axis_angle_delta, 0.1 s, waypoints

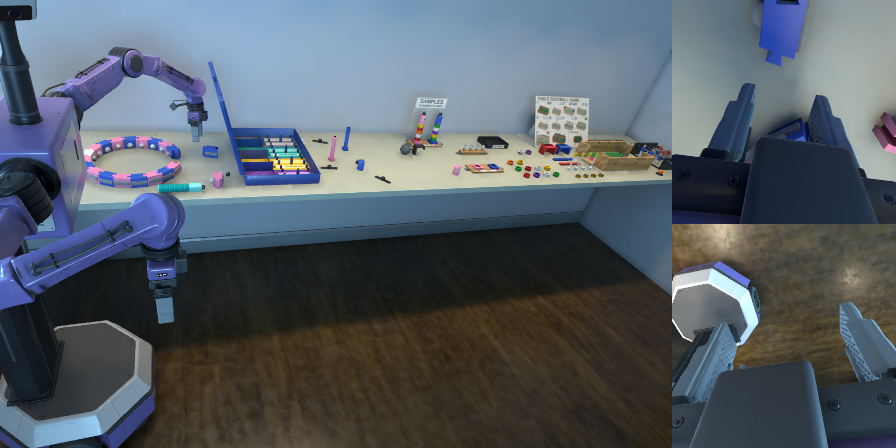R 349 -482 250, 0 0 -100, 0 -100 0, 94. L 481 653 94, 4 -1 -100, -28 -96 0, 49. Base. Camera 387 -1194 937, 33 76 -56, 94 -31 14

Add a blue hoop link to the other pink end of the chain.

right position: 0.0 0.0 0.0; rotation: -0.99 -0.14 -0.04 0.1
left position: 2.3 0.1 0.1; rotation: -0.27 -0.96 0.00 5.1
base: 0.0 0.0 0.1
